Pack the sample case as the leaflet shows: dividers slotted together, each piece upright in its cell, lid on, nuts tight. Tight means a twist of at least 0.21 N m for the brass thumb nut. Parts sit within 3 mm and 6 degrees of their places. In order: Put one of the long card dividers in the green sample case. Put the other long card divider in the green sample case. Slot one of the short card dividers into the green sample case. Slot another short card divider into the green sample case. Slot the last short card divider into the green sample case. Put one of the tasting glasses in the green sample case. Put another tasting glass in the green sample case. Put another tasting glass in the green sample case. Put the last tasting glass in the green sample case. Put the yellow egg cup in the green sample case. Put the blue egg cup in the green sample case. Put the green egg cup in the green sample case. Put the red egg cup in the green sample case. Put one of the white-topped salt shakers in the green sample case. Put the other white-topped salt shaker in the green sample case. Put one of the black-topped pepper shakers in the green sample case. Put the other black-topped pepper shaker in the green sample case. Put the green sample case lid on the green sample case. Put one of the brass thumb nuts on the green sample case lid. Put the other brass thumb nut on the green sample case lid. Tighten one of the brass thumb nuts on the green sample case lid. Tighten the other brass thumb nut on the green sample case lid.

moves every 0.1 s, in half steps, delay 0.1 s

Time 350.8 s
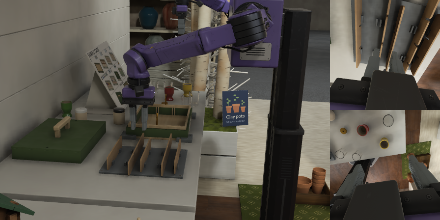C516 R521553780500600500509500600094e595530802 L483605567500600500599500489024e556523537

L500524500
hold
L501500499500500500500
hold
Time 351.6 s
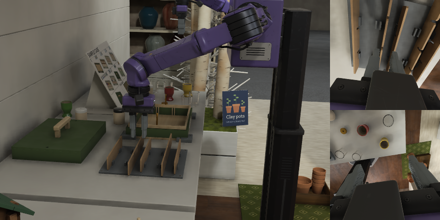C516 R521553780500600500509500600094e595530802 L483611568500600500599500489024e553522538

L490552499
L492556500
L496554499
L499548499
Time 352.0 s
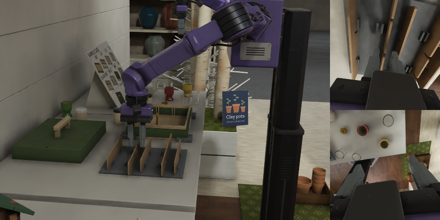C516 R521553780500600500509500600094e595530802 L481620567500600500599500489024e547520540

L500532500
hold
hold
L500500500500500500476
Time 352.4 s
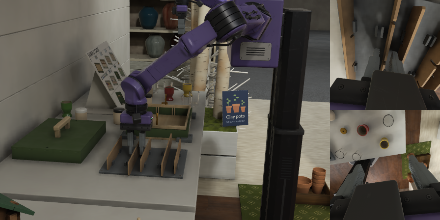C516 R521553780500600500509500600094e595530802 L481625567500600500599500489024e543519542

hold
hold
hold
L500494500
L500466500
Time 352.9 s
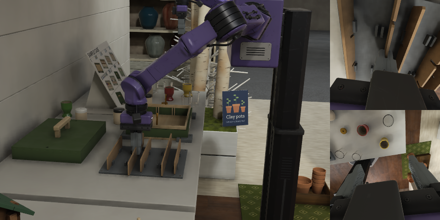C516 R521553780500600500509500600094e595530802 L481625567500600500599500489003e543519542

L500432506
L504406531
L509402561e531496488
L513420594501500499500
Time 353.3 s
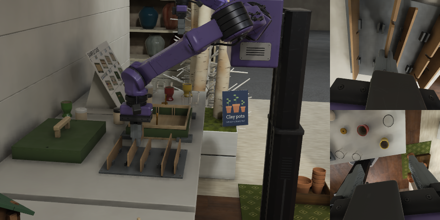C516 R521553780500600500509500600094e595530802 L481616569499600500599501489003e548519540

L516442617
L516456631
L517462637503502500500
L518468638
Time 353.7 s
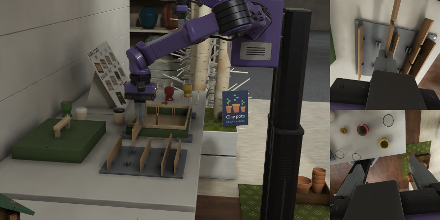C516 R521553780500600500509500600094e595530802 L483605586500600500599500489003e545515542

L519476640504500498500e424452557
L519488640e416456572
L518500641504500498500e414466579
L518512641e413474589
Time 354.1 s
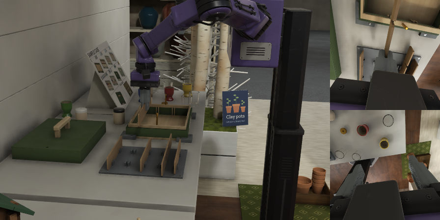C516 R521553780500600500509500600094e595530802 L486600610500600501599500489003e532506551

L519520640e415486599
L519526640e418496607
L519530640506500500500
L518530632
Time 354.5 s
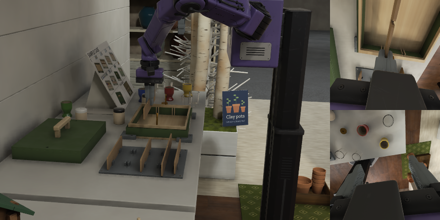C516 R521553780500600500509500600094e595530802 L489603633501600501599500489003e517502568

L515530618
L511534585e463524577
L507536551
L502528521
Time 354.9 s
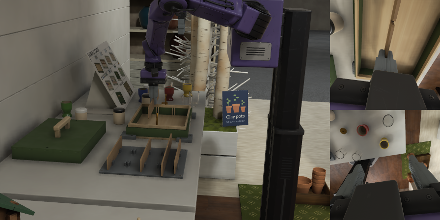C516 R521553780500600500509500600094e595530802 L492608654501600503599500489003e508504586

hold
hold
hold
L501500501
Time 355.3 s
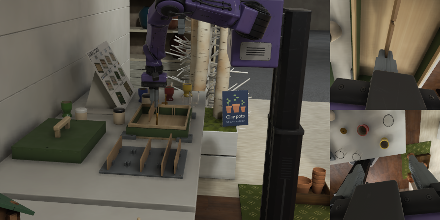C516 R521553780500600500509500600094e595530802 L492612656501600504599500489003e506506588

hold
L500504497
L498510496
L498514496
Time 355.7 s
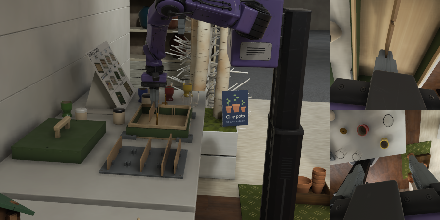C516 R521553780500600500509500600094e595530802 L492612656500600504599500489003e506506588

L499514499
L498510496
L498506493
L500506492499500501500
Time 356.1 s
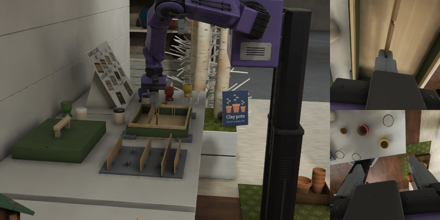C516 R521553780500600500509500600094e595530802 L492614656501600504599500489003e506508589

L500506494496500502500
L500506497494500500500
L500506500494500500500
L501504499494500500500
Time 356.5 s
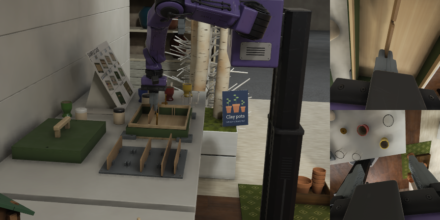C516 R521553780500600500509500600094e595530802 L492615655500600502599500489003e505508589

hold
hold
L499500499
L500504500
